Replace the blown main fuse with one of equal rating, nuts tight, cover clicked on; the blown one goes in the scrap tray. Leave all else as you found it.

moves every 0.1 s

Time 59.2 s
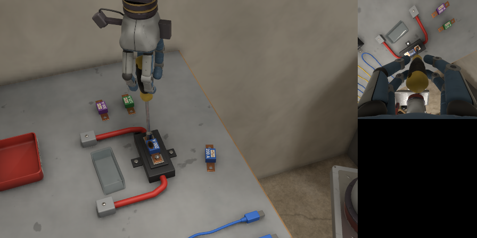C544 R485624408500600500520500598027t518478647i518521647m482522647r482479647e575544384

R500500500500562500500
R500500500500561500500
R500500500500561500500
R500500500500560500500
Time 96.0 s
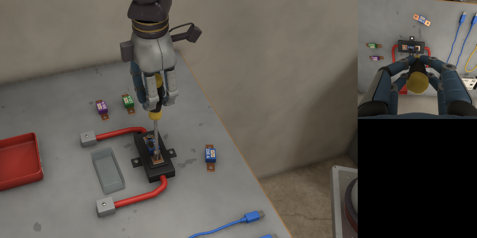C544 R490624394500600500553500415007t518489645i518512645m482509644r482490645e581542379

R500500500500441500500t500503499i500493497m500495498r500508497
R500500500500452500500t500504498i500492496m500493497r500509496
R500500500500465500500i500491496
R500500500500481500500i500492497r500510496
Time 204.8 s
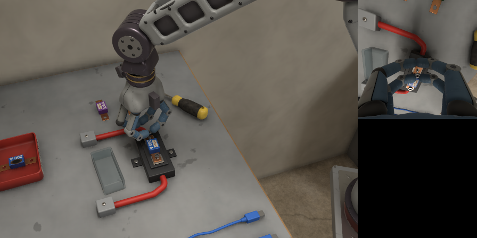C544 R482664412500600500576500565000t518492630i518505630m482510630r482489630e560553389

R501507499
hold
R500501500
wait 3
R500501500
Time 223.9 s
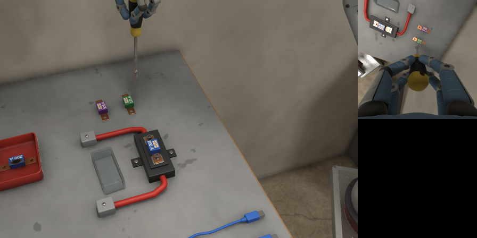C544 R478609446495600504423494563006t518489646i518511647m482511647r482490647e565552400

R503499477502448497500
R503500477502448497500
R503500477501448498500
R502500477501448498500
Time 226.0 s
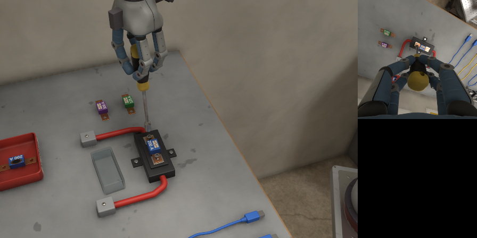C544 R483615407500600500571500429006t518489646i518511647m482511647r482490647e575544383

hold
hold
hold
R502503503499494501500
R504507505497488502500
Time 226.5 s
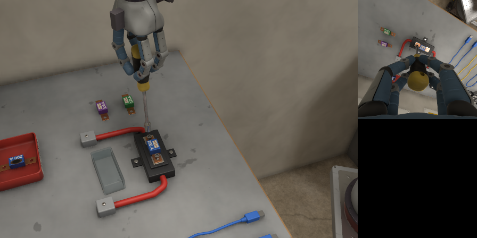C544 R484616407499600498575499433006t518489646i518511647m482511647r482490647e575544384

R505508506497489502500
R503506504498493502500
R502504502499496501500
R501504500
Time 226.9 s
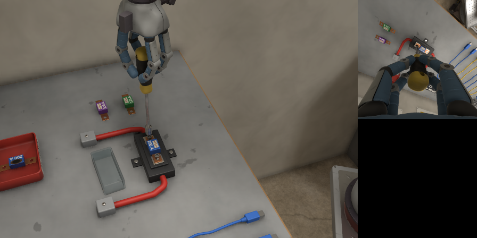C544 R485618409498600495581499441006t518489646i518511647m482511647r482490647e576544385

R500504500
R500504500
hold
hold
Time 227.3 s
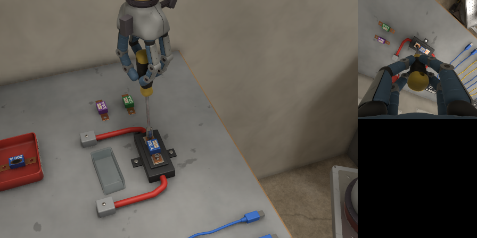C544 R485620409498600495581499441006t518489646i518511647m482511647r482490647e576544385

hold
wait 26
R499501500
hold
R500501499
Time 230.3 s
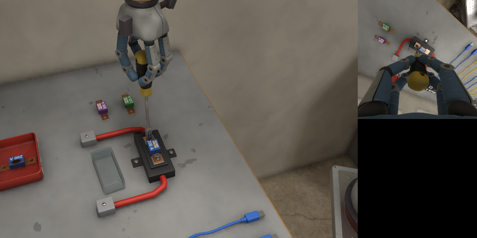C544 R485620409498600496581499441006t518489646i518511647m482511647r482490647e576544385

R500501499
R500501500
R500501501
R500502500
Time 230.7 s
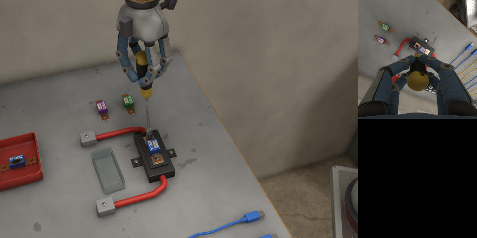C544 R485621409498600496581499441006t518489646i518511647m482511647r482490647e576544385

R500503500
R500503500
R500503500
hold
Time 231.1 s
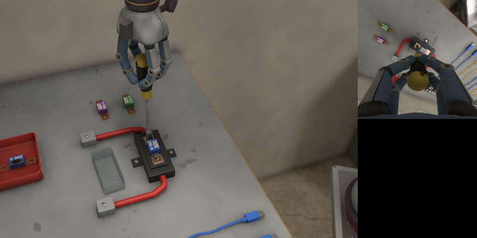C544 R485622408498600496581499441006t518489646i518511647m482511647r482490647e576544385

hold
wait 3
R500501500501501499500
R501502500503503499500
R501502500503505498500
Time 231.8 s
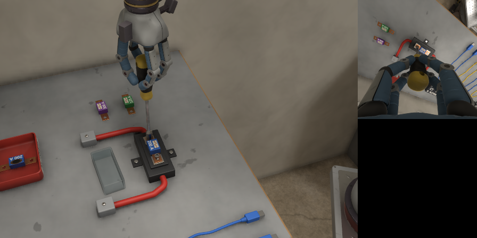C544 R485623408499600497580500439006t518489646i518511647m482511647r482490647e576544384

R501501499503508498500
R499501500502513499500
R500500500501518500500
R500500500500526500500
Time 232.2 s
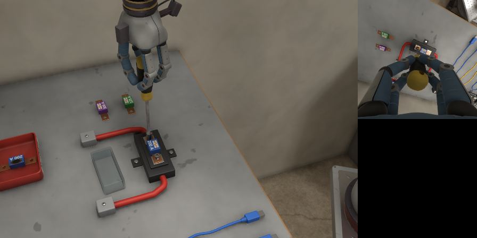C544 R485623408500600500567500426006t518488646i518511647m482510647r482490647e575544384

R500500500500534500500
R500500500500542500500
R500500500500549499500
R500500500500553499500
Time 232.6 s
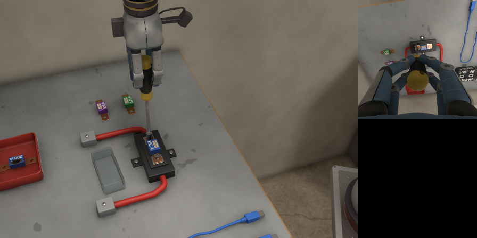C544 R485623408500600500515500401006t518488646i518511647m482510647r482490647e575544384

R500500500500553500500
R501500500500553500500
R501500500500554499500
R500500500500554499500
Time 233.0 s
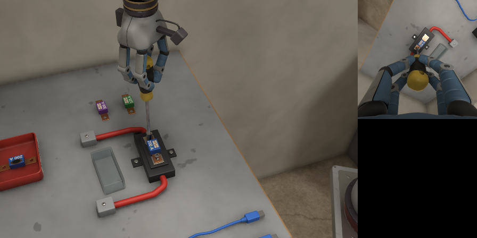C544 R485623408500600500442500419006t518488646i518511647m482510647r482490647e575544384

R500500500500553500500
R500500500500553500500
R500500500499554500500
R500500500499554500500
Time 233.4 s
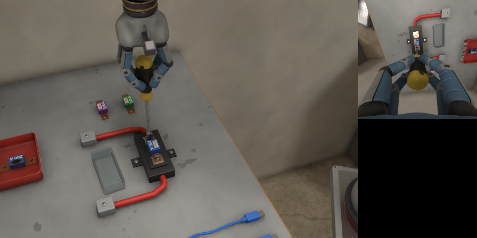C544 R485623408500600501402500482006t518488646i518511647m482510647r482490647e575544384

R500500500499553500500
R500500499499553500500
R500500500499554500500
R500500500499554500500
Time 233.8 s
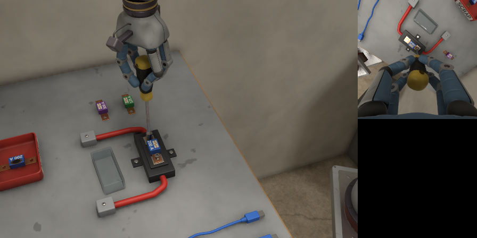C544 R485623408500600500412500548006t518488646i518511647m482510647r482490647e575544384

R500500500499553500500
R500500500500553500500
R500500500500553500500
R500499499499554500500
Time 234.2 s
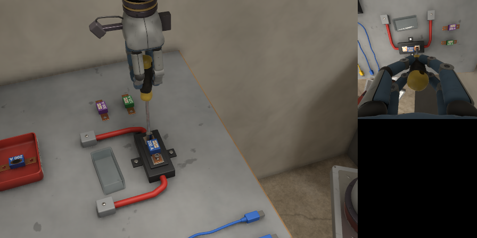C544 R485623408501600501480500598006t518488646i518510647m482510647r482490647e575544384

R500499500499554501500
R500500500500553501500
R500500500500553501500
R499499500500554500500
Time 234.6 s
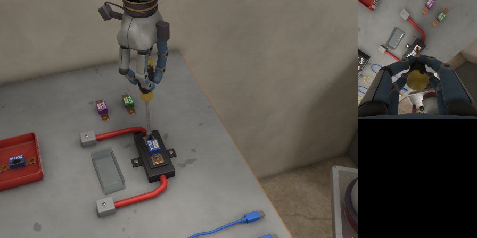C544 R485623408500600500554500584006t518488646i518510647m482510647r482490647e575544384

R500499500500554500500
R500500500500553500500
R500500500500552501500
R499500500500545501500
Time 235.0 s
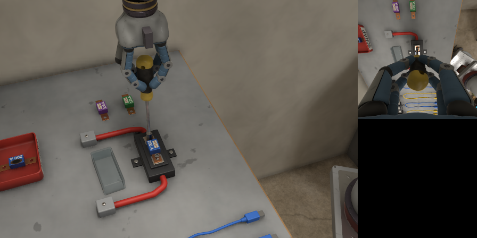C544 R485623408500600500597500523006t518488646i518510647m482510647r482490647e575544384

R500499500500534501500
R500500500500519500500
R500500501501507500500
hold
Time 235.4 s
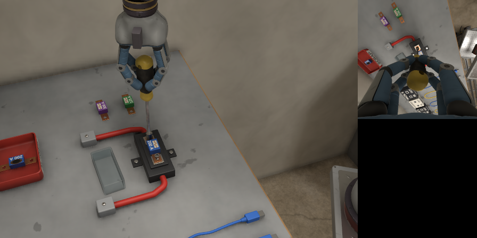C544 R485623408500600500600500490006t518488646i518510647m482510647r482490647e575544384

hold
R500499500500500500500
hold
R500500500t500502500i500493497m500490496
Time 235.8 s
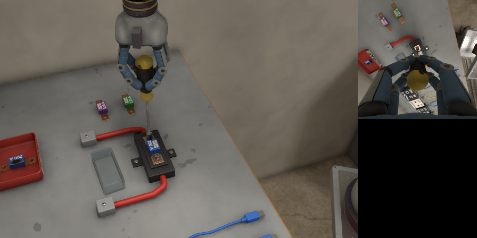C544 R485623408500600500600500490006t518488646i518510647m482510647r482490647e575544384

Rt500501500i500498499m500497499
R500500500500499500500t500501499i500501500m500501500r500499500
R500500500500498500500t499501499
R500500500500498500500t499500499i500501500m500501500r500499500
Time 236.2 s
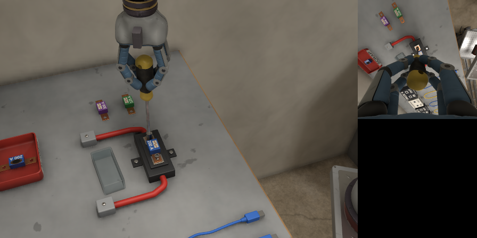C544 R485623408500600500600500492010t518486647i518511647m482512647r482489647e575544384

R500500500501496500500i500502500m500501500r500498500
R500500500501492500500t500498499i500504500m500503500r500496500
R500500500500481500500t500494500i500510500m500508500r500492500
R500500500500469500500t500490499i500512499m500511499r500491499
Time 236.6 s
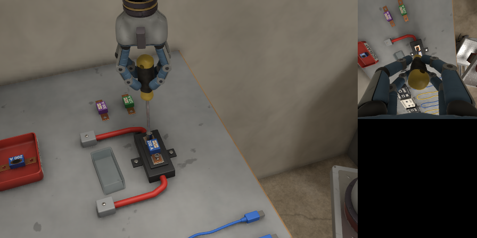C544 R485623408500600500600500506017t518483646i518515647m482515647r482485647e575544384

R500500500500455500500t500493500i500511499m500511499r500493500
R500500500500444500500t500498500i500503500m500504500
R500500500500439500500t500502500i500499500m500500501
R500500500501438500500t500502500
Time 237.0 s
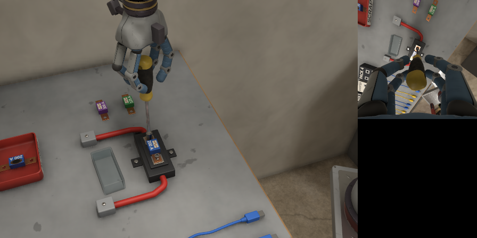C544 R485623408500600500561500579029t518478646i518523647m482523647r482478647e575544384

R500500500501438500500i500498500m500498500
R500500500500438500500
R500500500500439500500
R500500500500439500500
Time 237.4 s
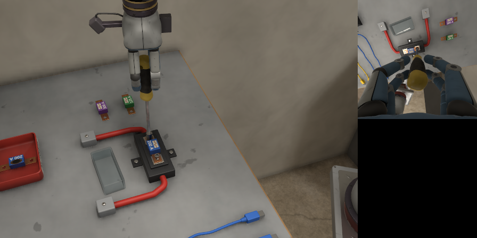C544 R485623408500600500476500597027t518478646i518522647m482522647r482478647e575544384

R500500500500438500500
R500500500500438500500
R500500500501438500500
R500500500501438500500
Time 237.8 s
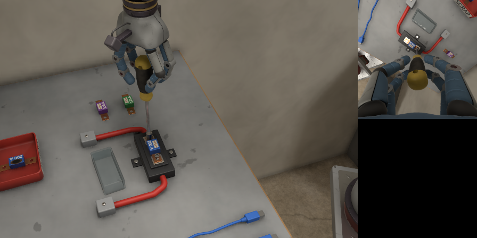C544 R485623408500600501409500542027t518478646i518522647m482522647r482478647e575544384

R500500500500438500500
R500500500500438500500
R500500500500438500500
R500500500501438500500
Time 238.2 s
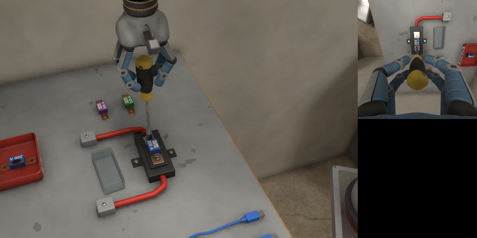C544 R485623408500600500406500466027t518478646i518522647m482522647r482478647e575544384

R500500500501439500500
R500500500501439499500
R500500500500438499500
R500501500500438500500
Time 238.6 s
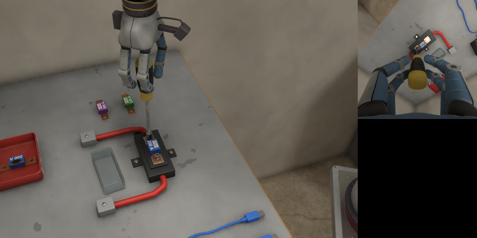C544 R485623408500600500468500405027t518478646i518522647m482522647r482478647e575544384

R500500500500438500500
R500500500501438500500
R500500500501438500500
R500500500500440500500
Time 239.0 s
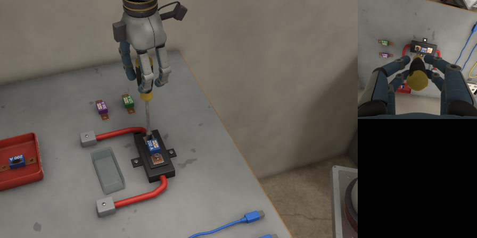C544 R485623408500600501563500422027t518478646i518522647m482522647r482478647e575544384

R500500500500452500500
R500500500500466500500
R500500500500481500500
R500500500
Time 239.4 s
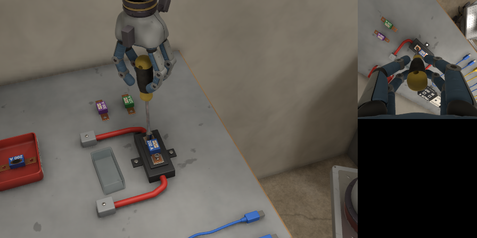C544 R485623408500600500589500455027t518478646i518522647m482522647r482478647e575544384

hold
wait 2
Rt500503501i500497500m500496500r500504500
R500500500500501500500t500504500i500495500m500495500r500506499
R500500500500504500500t500505500i500495500m500495500r500506500
